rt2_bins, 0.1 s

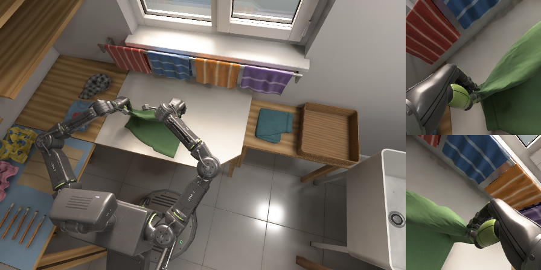R 593 -83 967, 2 1 -100, 100 -1 2, 0, tips 16 32 123, 21 45 124, 5 43 123, -12 47 122, -27 49 109. L 582 213 900, 0 1 -100, -100 0 0, 0, tips 16 -34 124, 22 -50 125, 3 -47 125, -12 -47 122, -28 -49 109. Base. Camera 139 -409 1887, 36 16 -92, 25 -97 -7

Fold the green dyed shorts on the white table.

0 121 129 127 128 125 128 255 128 128 128 128 128 128 128 128 128 128 128 128 128 128 128 127 128 126 128 125 128 255 128 128 128 128 128 128 128 128 128 128 128 128 128 128 128 128 128 128
